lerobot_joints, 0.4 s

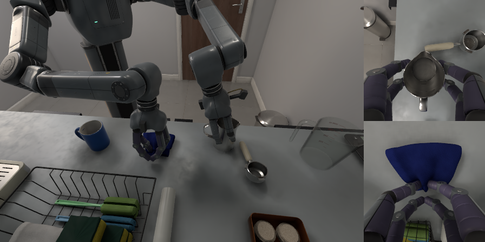R joints 54 28 -51 74 -138 96 168, 716 -158 29, 14 -15 -98, 73 68 0, 11, tips 22 -14 176, 22 16 176, -22 7 177, -22 -7 177. L joints 90 6 -111 36 -93 73 -12, 833 85 70, 24 25 -94, 71 -71 -1, 58, tips 22 38 176, 22 -39 176, -22 -41 176, -22 40 176. Torso joints 674. Camera 1064 -288 510, -58 44 -68, 62 78 -2
{"right_j1.pos": 53.7, "right_j2.pos": 28.1, "right_j3.pos": -50.6, "right_j4.pos": 74.2, "right_j5.pos": -138.0, "right_j6.pos": 95.8, "right_j7.pos": 167.6, "right_grip.pos": 7, "right_thumb_x.pos": 21.6, "right_thumb_y.pos": -14.3, "right_thumb_z.pos": 176.3, "right_index_x.pos": 22.1, "right_index_y.pos": 15.8, "right_index_z.pos": 176.3, "right_middle_x.pos": -22.1, "right_middle_y.pos": 7.2, "right_middle_z.pos": 177.4, "right_ring_x.pos": -22.1, "right_ring_y.pos": -7.5, "right_ring_z.pos": 177.4, "left_j1.pos": 89.9, "left_j2.pos": 5.9, "left_j3.pos": -111.1, "left_j4.pos": 35.5, "left_j5.pos": -92.7, "left_j6.pos": 73.1, "left_j7.pos": -12.0, "left_grip.pos": 38, "left_thumb_x.pos": 22.5, "left_thumb_y.pos": 37.8, "left_thumb_z.pos": 175.7, "left_index_x.pos": 22.1, "left_index_y.pos": -39.4, "left_index_z.pos": 175.7, "left_middle_x.pos": -22.1, "left_middle_y.pos": -41.5, "left_middle_z.pos": 175.9, "left_ring_x.pos": -22.1, "left_ring_y.pos": 40.3, "left_ring_z.pos": 175.6, "t1.pos": 674.1}

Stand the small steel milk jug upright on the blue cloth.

{"right_j1.pos": 54.1, "right_j2.pos": 28.4, "right_j3.pos": -50.6, "right_j4.pos": 75.2, "right_j5.pos": -137.8, "right_j6.pos": 96.7, "right_j7.pos": 167.9, "right_grip.pos": 0, "right_thumb_x.pos": 22.6, "right_thumb_y.pos": 2.6, "right_thumb_z.pos": 168.5, "right_index_x.pos": 22.1, "right_index_y.pos": -8.6, "right_index_z.pos": 165.4, "right_middle_x.pos": -22.1, "right_middle_y.pos": -16.6, "right_middle_z.pos": 163.7, "right_ring_x.pos": -22.1, "right_ring_y.pos": 16.3, "right_ring_z.pos": 163.7, "left_j1.pos": 90.8, "left_j2.pos": 7.0, "left_j3.pos": -110.9, "left_j4.pos": 37.3, "left_j5.pos": -92.7, "left_j6.pos": 73.2, "left_j7.pos": -13.0, "left_grip.pos": 29, "left_thumb_x.pos": 22.2, "left_thumb_y.pos": 22.8, "left_thumb_z.pos": 172.1, "left_index_x.pos": 22.1, "left_index_y.pos": -18.0, "left_index_z.pos": 170.4, "left_middle_x.pos": -22.1, "left_middle_y.pos": -19.0, "left_middle_z.pos": 171.1, "left_ring_x.pos": -22.1, "left_ring_y.pos": 18.7, "left_ring_z.pos": 170.9, "t1.pos": 674.1}
